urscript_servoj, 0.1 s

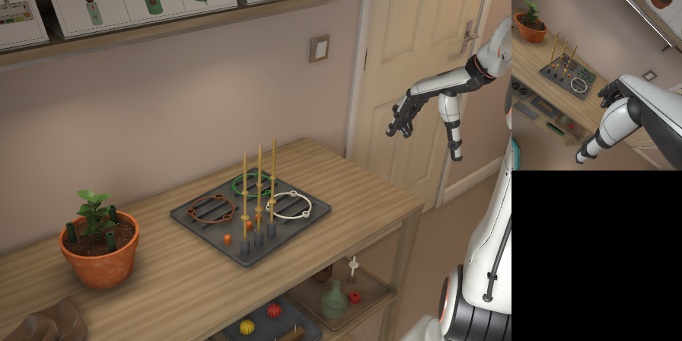R joints 64 -7 109 16 75 -98, 373 -345 338, 0 0 -100, 100 0 0, 127, tips 21 -15 175, 27 148 177, 6 117 174, -18 126 174, -39 138 150. Torso joints 526. Camera -91 653 887, 61 -60 -52, -70 -71 1
servoj([1.1127, -0.1142, 1.9103, 0.2738, 1.3173, -1.7038])
rq_move(18)
set_thumb([0.021, -0.015, 0.175])
set_index([0.027, 0.148, 0.177])
set_middle([0.006, 0.117, 0.174])
set_ring([-0.018, 0.126, 0.174])
set_little([-0.039, 0.138, 0.150])
set_torso([0.526])

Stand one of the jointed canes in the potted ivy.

servoj([1.1129, -0.1122, 1.9094, 0.2744, 1.3169, -1.7044])
rq_move(72)
set_index([0.022, 0.148, 0.176])
set_middle([0.009, 0.062, 0.113])
set_ring([-0.015, 0.056, 0.098])
set_little([-0.029, 0.052, 0.104])
